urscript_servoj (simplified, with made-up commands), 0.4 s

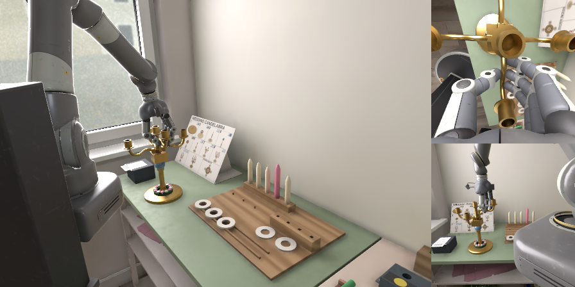R joints -25 21 -32 115 -2 46 28, 570 -50 1040, 13 -9 -99, 60 -78 15, 4, tips 0 -15 175, 30 13 178, 0 13 178, -30 13 178. Torso joints 810. Base. Camera -496 -482 1405, 93 18 -33, 18 -98 -5
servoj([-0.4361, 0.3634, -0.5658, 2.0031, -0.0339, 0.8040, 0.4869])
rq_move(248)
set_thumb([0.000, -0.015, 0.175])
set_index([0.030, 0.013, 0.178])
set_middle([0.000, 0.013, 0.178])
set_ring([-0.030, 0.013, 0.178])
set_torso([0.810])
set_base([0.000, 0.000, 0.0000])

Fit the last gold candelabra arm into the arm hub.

servoj([-0.4304, 0.3760, -0.5589, 2.0140, -0.0167, 0.7783, 0.4872])
rq_move(255)
set_thumb([0.000, 0.014, 0.159])
set_index([0.030, -0.004, 0.171])
set_middle([0.000, -0.005, 0.170])
set_ring([-0.030, -0.004, 0.170])
set_base([0.000, 0.000, -0.0001])
